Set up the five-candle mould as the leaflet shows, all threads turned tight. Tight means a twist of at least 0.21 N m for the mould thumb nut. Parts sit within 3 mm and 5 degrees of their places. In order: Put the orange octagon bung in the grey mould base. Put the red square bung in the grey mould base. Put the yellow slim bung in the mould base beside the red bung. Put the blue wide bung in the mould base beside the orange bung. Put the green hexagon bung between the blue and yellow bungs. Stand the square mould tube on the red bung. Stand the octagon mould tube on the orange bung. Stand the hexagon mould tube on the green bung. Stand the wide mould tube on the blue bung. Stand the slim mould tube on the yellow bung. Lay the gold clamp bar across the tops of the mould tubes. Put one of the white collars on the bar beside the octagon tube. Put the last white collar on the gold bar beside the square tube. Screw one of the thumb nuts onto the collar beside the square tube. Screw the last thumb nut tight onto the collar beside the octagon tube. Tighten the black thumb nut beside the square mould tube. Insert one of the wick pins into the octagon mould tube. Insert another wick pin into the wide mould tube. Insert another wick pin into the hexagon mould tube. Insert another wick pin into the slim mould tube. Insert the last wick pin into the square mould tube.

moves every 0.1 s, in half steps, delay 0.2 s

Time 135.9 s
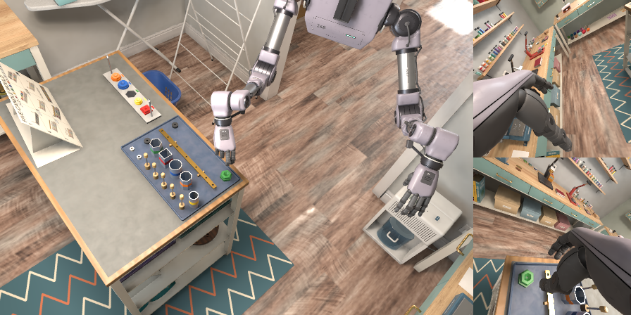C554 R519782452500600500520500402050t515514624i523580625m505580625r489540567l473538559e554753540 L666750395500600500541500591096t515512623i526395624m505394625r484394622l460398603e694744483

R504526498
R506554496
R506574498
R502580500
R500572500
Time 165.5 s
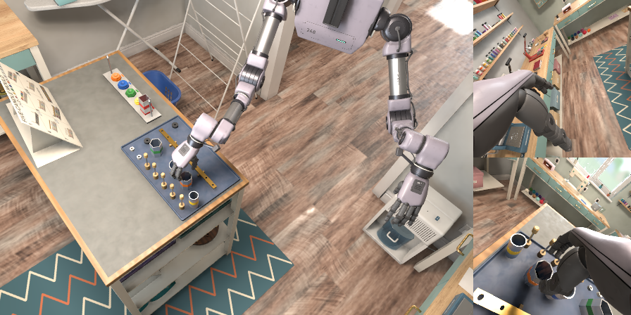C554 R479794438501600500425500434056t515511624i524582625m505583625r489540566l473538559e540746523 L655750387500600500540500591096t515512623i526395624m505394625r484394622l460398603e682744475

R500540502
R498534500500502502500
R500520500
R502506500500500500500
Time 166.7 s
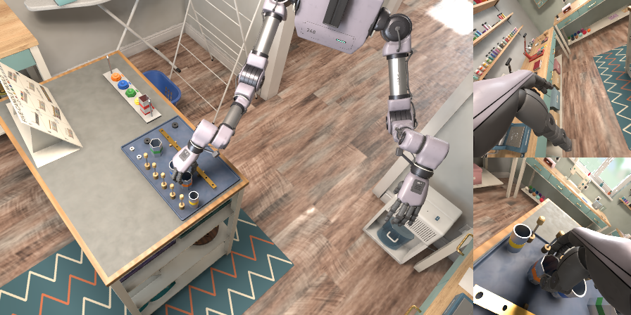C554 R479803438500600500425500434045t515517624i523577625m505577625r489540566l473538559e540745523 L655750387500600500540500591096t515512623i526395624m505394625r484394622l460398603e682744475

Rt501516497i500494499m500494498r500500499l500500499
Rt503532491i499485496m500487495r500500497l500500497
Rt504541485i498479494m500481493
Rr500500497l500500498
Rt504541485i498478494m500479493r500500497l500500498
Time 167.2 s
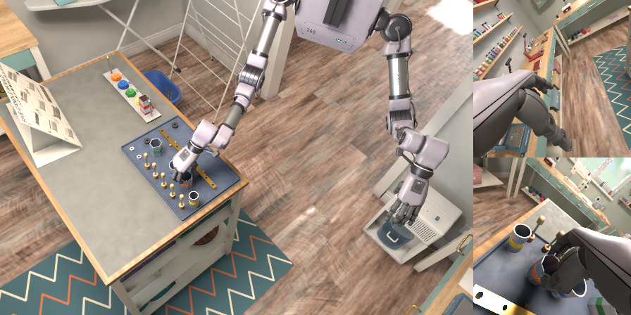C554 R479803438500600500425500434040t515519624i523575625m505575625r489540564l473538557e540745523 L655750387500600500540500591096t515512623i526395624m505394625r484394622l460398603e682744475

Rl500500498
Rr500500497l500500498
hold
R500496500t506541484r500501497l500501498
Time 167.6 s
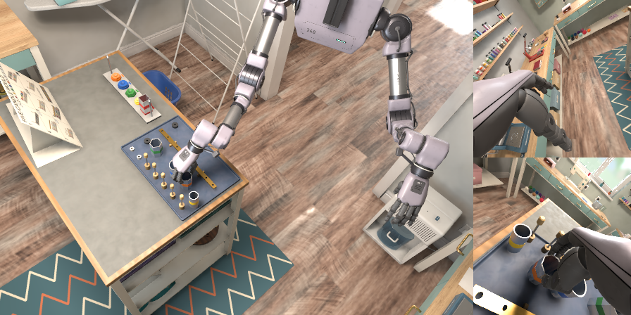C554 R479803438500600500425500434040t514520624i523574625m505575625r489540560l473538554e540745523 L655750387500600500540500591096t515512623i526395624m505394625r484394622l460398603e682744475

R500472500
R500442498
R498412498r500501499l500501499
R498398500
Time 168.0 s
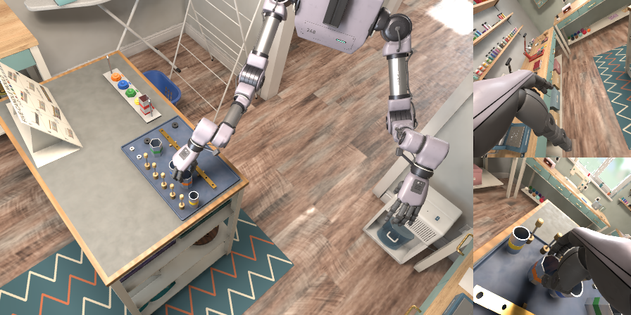C554 R479799438500600500425500434039t514520624i523574625m505575625r488541557l473539553e540746523 L655750387500600500540500591096t515512623i526395624m505394625r484394622l460398603e682744475

R496390504500498500500
R492396514500496500500t507541484r500501499l500501499
R473422543502488500500
R456454572502480500500
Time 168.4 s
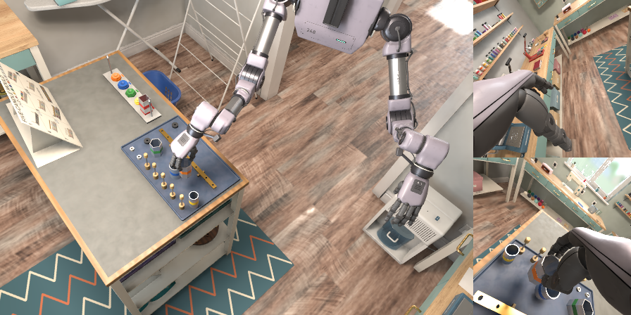C554 R478777439500600499426499433039t514520624i523574625m505575625r488542556l472539552e539745522 L655750387500600500540500591096t515512623i526395624m505394625r484394622l460398603e682744475

R447482590500476498500
R445494594500472498500
R443498594500472500500
R443500594500474500500
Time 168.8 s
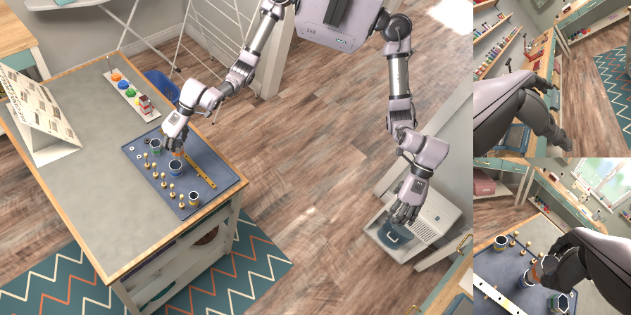C554 R469768455500600500437500423039t516520624i523574625m505574625r488543556l472540551e530749532 L655750387500600500540500591096t515512623i526395624m505394625r484394622l460398603e682744475

R443500596500472500500
R443500594500472500500
R443500596500474498500
R445500594500474498500
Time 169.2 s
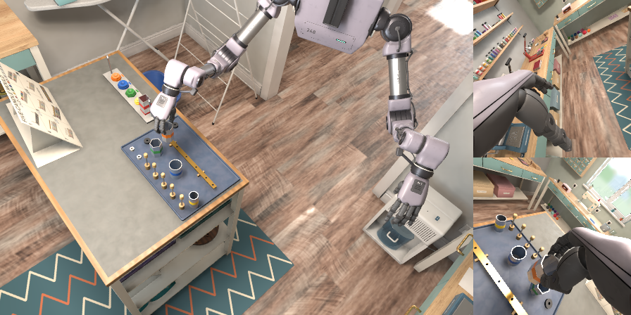C554 R457768475499600500455499411039t516520624i523574625m505574625r488543556l472540551e513750555 L655750387500600500540500591096t515512623i526395624m505394625r484394622l460398603e682744475

R445500594500474498500
R443500594500474498500
R443500594500474500500t504541484
R445498590500474500500
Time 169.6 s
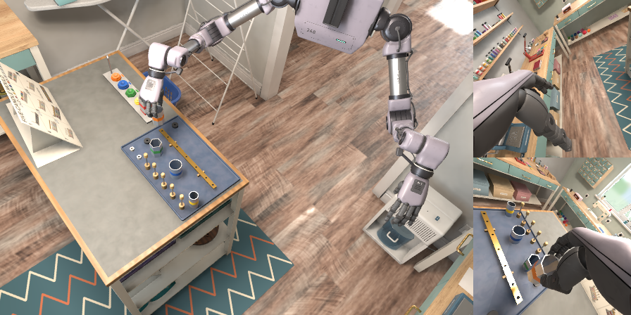C554 R445768496500600500474500404039t516520624i523574625m505574625r488543556l472540551e497739582 L655750387500600500540500591096t515512623i526395624m505394625r484394622l460398603e682744475

R456498574500480498500
R468498553498486498500
R483500529500492500500
hold
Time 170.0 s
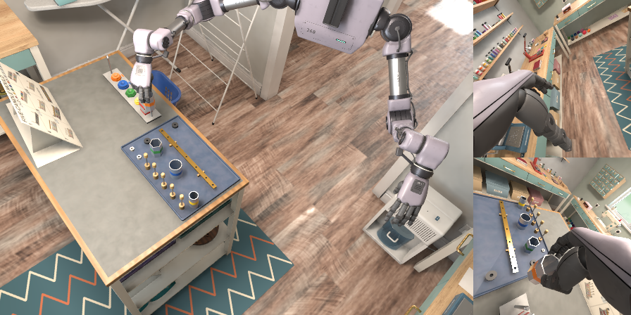C554 R434768514500600500491500400039t515520624i523574625m505574625r488543556l472540551e487720599 L655750387500600500540500591096t515512623i526395624m505394625r484394622l460398603e682744475

R500500500500500498500
R500500500
R500500500500500500500
B499499500
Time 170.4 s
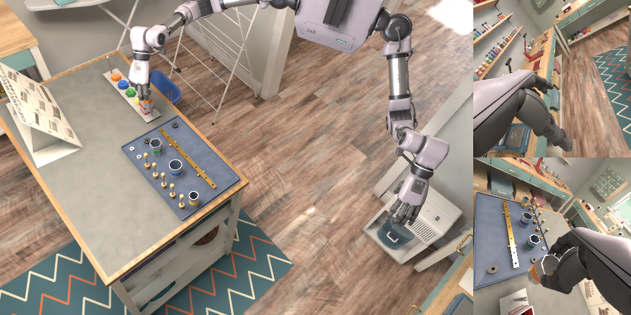C554 R432768516500600500493500400039t515520624i523574625m505574625r488543556l472540551e486717601 L655750387500600500540500591096t515512623i526395624m505394625r484394622l460398603e682744475

B497495500
B493487500
B488478499
B483469499
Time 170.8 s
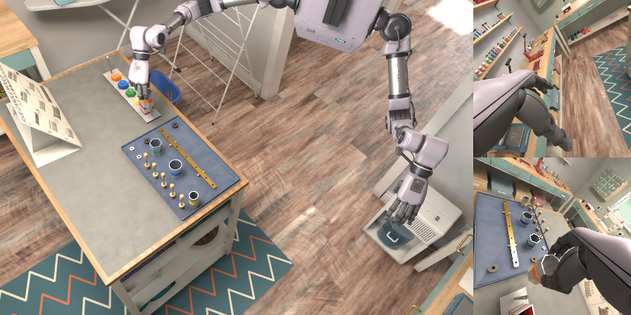C554 R432768517500600500493500400039t515520624i523574625m505574625r488543556l472540551e486717601 L654749388500600500540500591096t515512623i526395624m505394625r484394622l460398603e682744475

B478461499
B474455499
B472449499
B470445499
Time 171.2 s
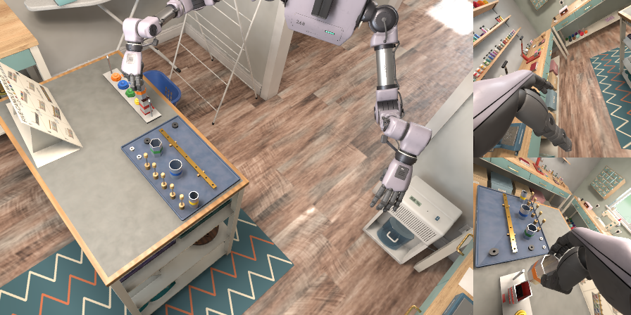C554 R421768531500600500493500400039t515520624i523574625m505574625r488543556l472540551e477717613 L644750401500600500541500591096t515512623i526395624m505394625r484394622l460398603e673744487

B468442499
B468442499
B467442499
B469445499
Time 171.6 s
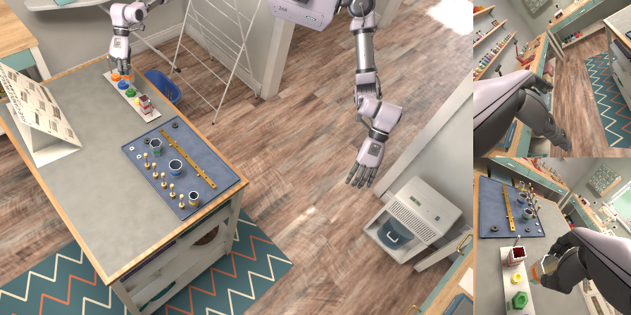C554 R402768557500600500493500400039t515520624i523574625m505574625r488543556l472540551e456717641 L624749426500600500541500591096t515512623i526395624m505394625r484394622l460398603e652744514

B471448499
B474453499
B477460499
B482467500
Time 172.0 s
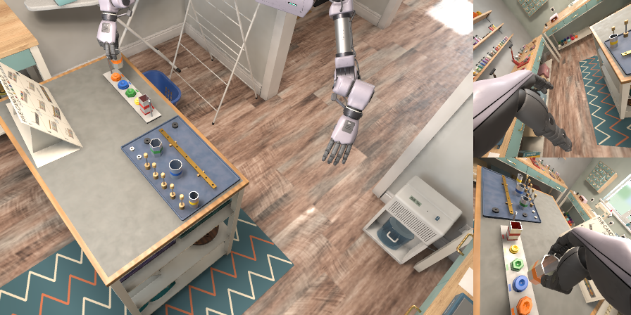C554 R388768577500600500492500400039t515520624i523574625m505574625r488543556l472540551e444717658 L609750445500600500541500591096t515512623i526395624m505394625r484394622l460398603e639744531

B486475500
B491484499
B496493499
hold
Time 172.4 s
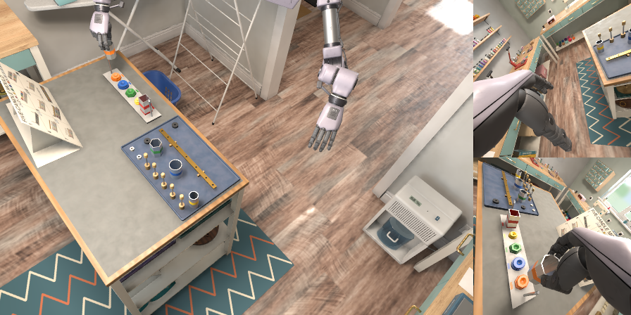C554 R378768590500600500492500400039t515520624i523574625m505574625r488543556l472540551e434717673 L600750458500600500541500591096t515512623i526395624m505394625r484394622l460398603e629744545

hold
hold
hold
R504524492500498502500
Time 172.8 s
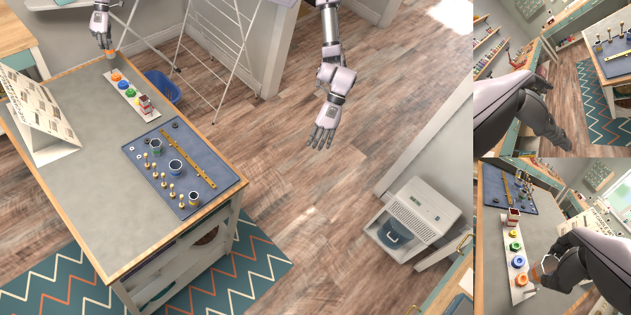C554 R378768590500600500492500400039t515520624i523574625m505574625r488543556l472540551e433717674 L599750458500600500541500591096t515512623i526395624m505394625r484394622l460398603e627744546

R508552486502496502500
R508574488
R502582494
R502578500
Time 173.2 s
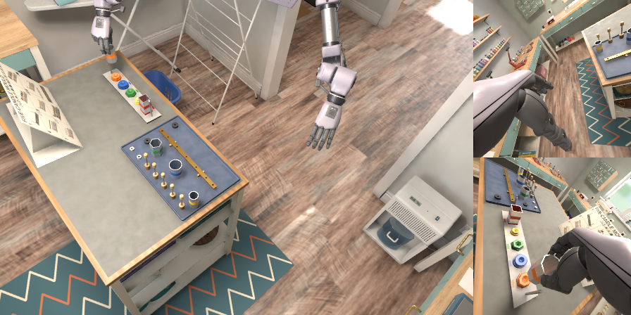C554 R379776588499600501494501400039t515520624i523574625m505574625r488543556l472540551e435723671 L599750458500600500541500591096t515512623i526395624m505394625r484394622l460398603e627744546

R500564500
R498546500
R500526500
R500516500
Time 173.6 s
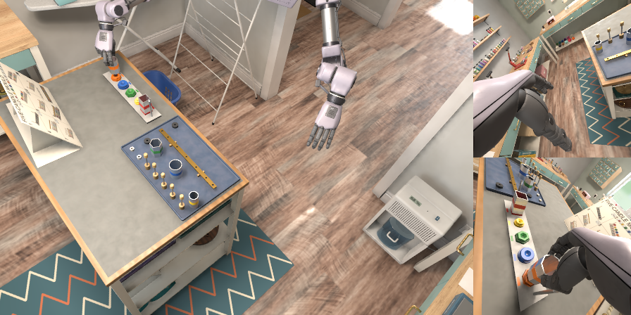C554 R379792588500600501494501400039t515520624i523574625m505574625r488543556l472540551e439733665 L599750459500600500541500591096t515512623i526395624m505394625r484394622l460398603e627744546

R500508500
hold
hold
R500504500
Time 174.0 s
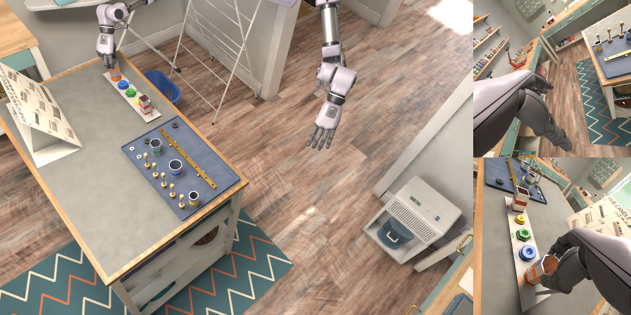C554 R379795588499600501494501400039t515520624i523574625m505574625r488543556l472540551e441735663 L599750459500600500541500591096t515512623i526395624m505394625r484394622l460398603e627744546

R498508500
R500510500
R500510498
R500512498
R500512500
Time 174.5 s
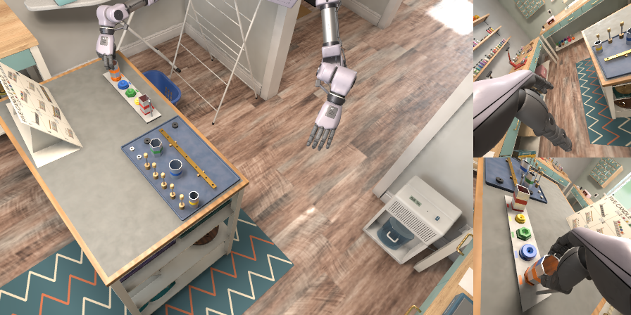C554 R379796588499600501494501400039t515520624i523574625m505574625r488543556l472540551e441736662 L599750459500600500541500591096t515512623i526395624m505394625r484394622l460398603e627744546

R500512500
R500512500
R500512500
R500512502
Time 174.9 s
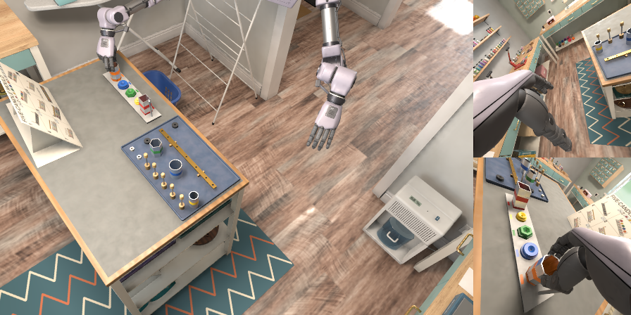C554 R379799588499600501494501400039t515520624i523574625m505574625r488543556l472540551e442737661 L599750459500600500541500591096t515512623i526395624m505394625r484394622l460398603e627744546

hold
R502512502
hold
R502512502500500500500
Rt503532490i499483496m500485495
R502506502t501511498i500494499m500495499
R502500502t500499500i500501500m500500501
Rm500501500
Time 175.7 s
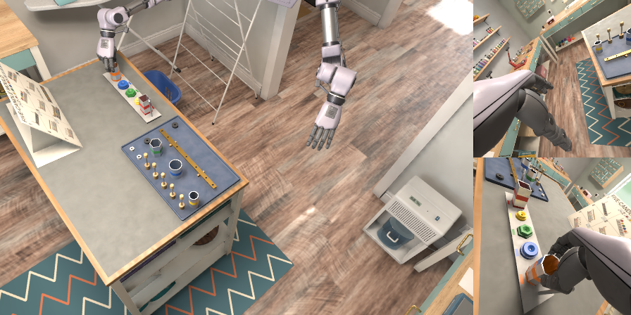C554 R379800588499600501494501400040t515520624i523574625m505574625r488543556l472540551e442738660 L599750459500600500541500591096t515512623i526395624m505394625r484394622l460398603e627744546

Ri500501500
Rt500501500m500501499
Rt500498500i500503500m500503500
Rt500493500i501507500m500507500r500499503l500499502
Rt500492500i501508500m500507500r500499505l500499504
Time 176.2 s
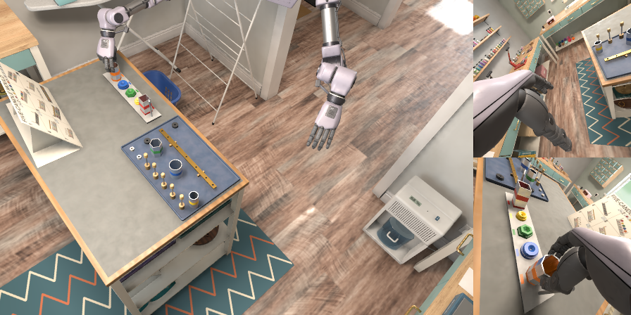C554 R379800588499600501494501400045t515517624i523577625m505577625r488543556l472540551e442737660 L599750459500600500541500591096t515512623i526395624m505394625r484394622l460398603e627744546

Rt500496500i500504500m500504500r500499505l500499504
Ri500499500m500500501r500499506l500499505
Rt500501500m500498500r500499505l500499504
R500498498t500501500r500499504l500499503
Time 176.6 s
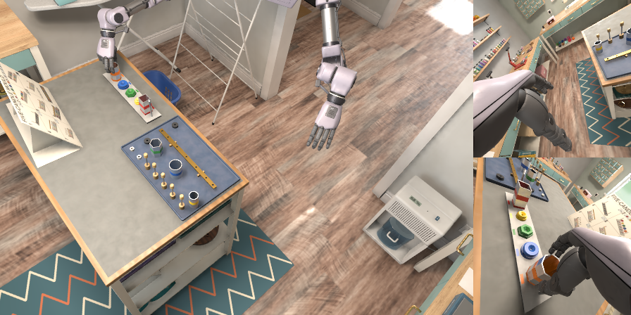C554 R379800588499600501494501400058t515510624i524584625m505583625r488541561l473539555e442737660 L599750459500600500541500591096t515512623i526395624m505394625r484394622l460398603e627744546

Rt500501500l500499502
hold
hold
R500476500
R502450500
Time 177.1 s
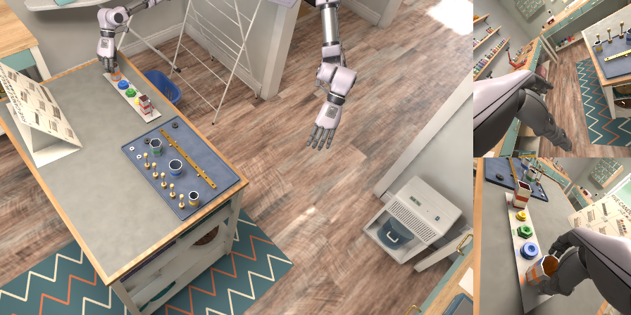C554 R379799588499600501494501400055t515511624i524582625m505582625r489540566l473537559e442737660 L599750459500600500541500591096t515512623i526395624m505394625r484394622l460398603e627744546

R504428494500502500500
R513422480500504500500
R532442453500510500500
R548474430500518498500m500501500
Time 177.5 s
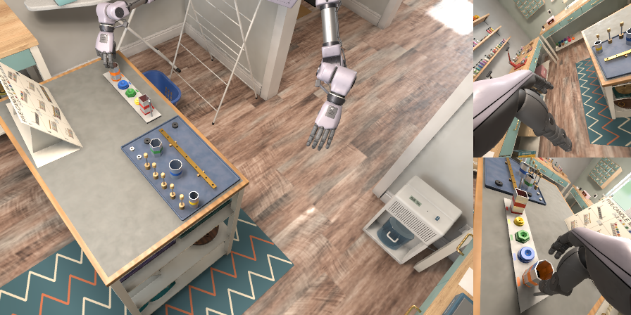C554 R380790587499600501493501400055t515511624i524582625m505582625r489540566l473537559e440734665 L599750459500600500541500591096t515512623i526395624m505394625r484394622l460398603e627744546

R557494418498520498500
R557496412498520500500
R557500416500520500500
R557502414500520500500
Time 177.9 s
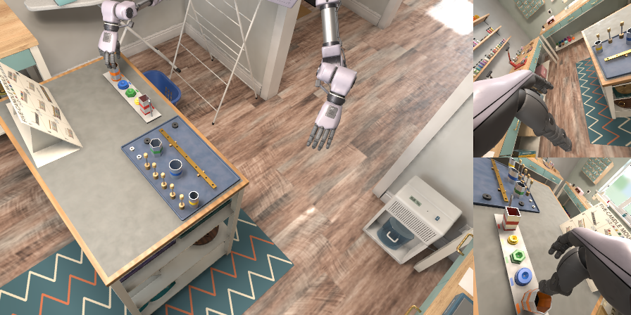C554 R389782574499600501482500402056t515511624i524582625m505582625r489540566l473537559e443739660 L599750459500600500541500591096t515512623i526395624m505394625r484394622l460398603e627744546

R557502414500520500500
R557500416500522500500
R555500418500522500500
R555500418500520500500
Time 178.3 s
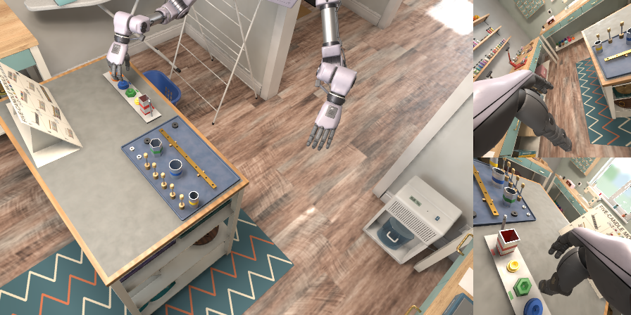C554 R401782555500600500467500406056t515511624i524582625m505582625r489540566l473537559e456751641 L599750459500600500541500591096t515512623i526395624m505394625r484394622l460398603e627744546

R555500418500518502500
R553502420500518502500
R546500434500516500500
R532500453500512500500
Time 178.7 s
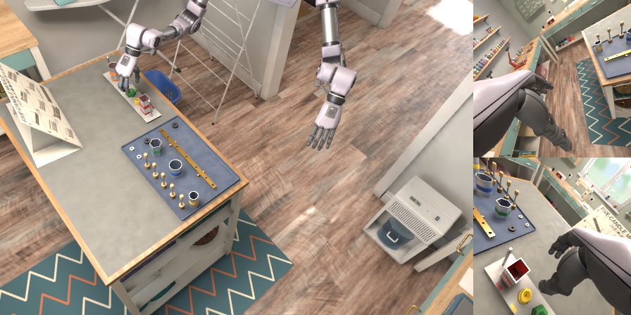C554 R414782537500600500452500412056t515511624i524582625m505582625r489540566l473537559e471755621 L599750459500600500541500591096t515512623i526395624m505394625r484394622l460398603e627744546

R517500473
R506500492500502500500
hold
hold
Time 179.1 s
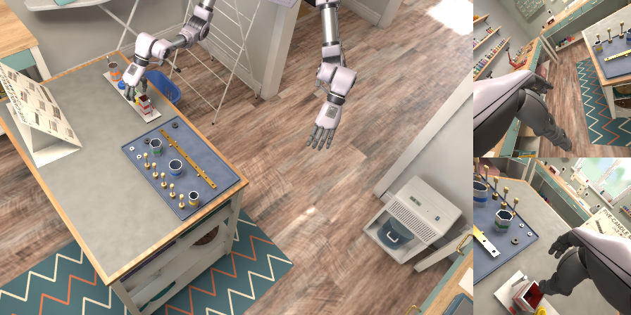C554 R421782526500600500445500417056t515511624i524582625m505582625r489540566l473537559e480753610 L599750458500600500541500591096t515512623i526395624m505394625r484394622l460398603e627744546

hold
hold
R498502500
hold
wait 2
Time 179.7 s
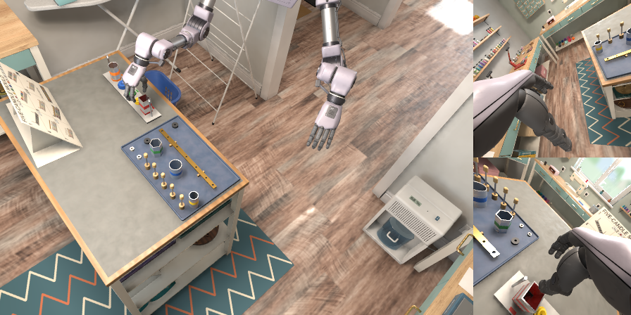C554 R421782526500600500444500417056t515511624i524582625m505582625r489540566l473537559e480753610 L599750459500600500541500591096t515512623i526395624m505394625r484394622l460398603e627744546

B501502499
B504508497
R500500500 B509516494
B514525490
B519533487
